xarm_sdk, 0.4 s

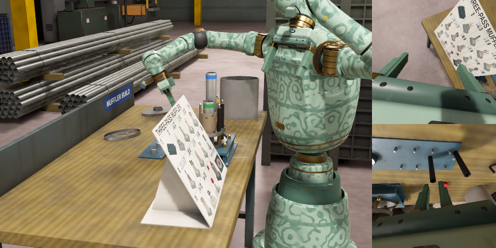R 487 -335 124, -40 12 -91, -30 -96 0, 20. L 443 448 388, 50 16 -85, 30 -95 0, 110. Base. Camera 1129 1540 602, -33 -90 -28, -94 35 -1
right.set_servo_cartesian([487.3, -334.7, 124.3, 179.7, 25.0, -17.3])
right.set_gripper_position(157)
left.set_servo_cartesian([442.6, 448.5, 388.1, -179.9, -31.5, 17.5])
left.set_gripper_position(850)
base.move(0.0, 0.0, 0.0)

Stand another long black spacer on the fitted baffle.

right.set_servo_cartesian([487.2, -334.1, 100.6, 179.8, 24.8, -17.3])
left.set_servo_cartesian([442.4, 448.6, 388.2, -179.9, -31.5, 17.5])
base.move(0.1, 0.2, 0.0)
